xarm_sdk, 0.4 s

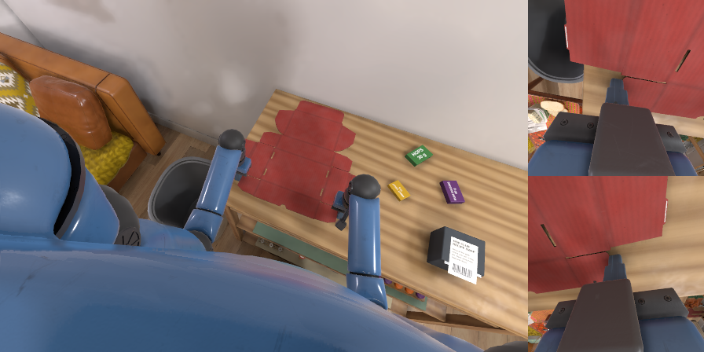R 428 -143 12, 0 0 -100, -5 -100 0, 0. L 449 249 12, 0 1 -100, -5 -100 -1, 0. Base. Camera 87 21 826, 43 15 -89, 33 -94 0
right.set_servo_cartesian([428.1, -143.2, 12.0, 179.7, 0.0, -2.9])
right.set_gripper_position(0)
left.set_servo_cartesian([449.3, 249.4, 12.1, -179.3, 0.0, -2.7])
left.set_gripper_position(0)
base.move(0.0, 0.0, 0.0)

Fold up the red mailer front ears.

right.set_servo_cartesian([429.1, -136.3, 25.8, 180.2, 0.0, -2.8])
left.set_servo_cartesian([449.6, 242.4, 25.8, -179.7, 0.1, -2.7])
base.move(0.2, 0.1, 0.0)
